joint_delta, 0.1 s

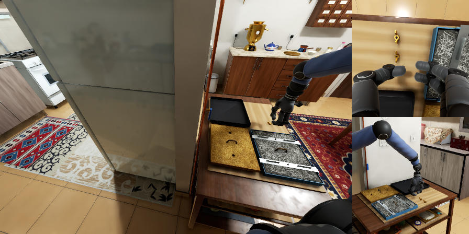R joints -30 123 -7 92 -47 26 -46, 621 -802 79, 1 1 -100, -91 42 0, 19, tips 0 -22 158, 15 20 160, -15 20 160. Torso joints 589. Base. Camera 138 -28 655, 75 -16 -64, -22 -98 -1

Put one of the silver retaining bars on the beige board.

R567512433586525473539498t500499500i500499500m500499500 T501 B500500500
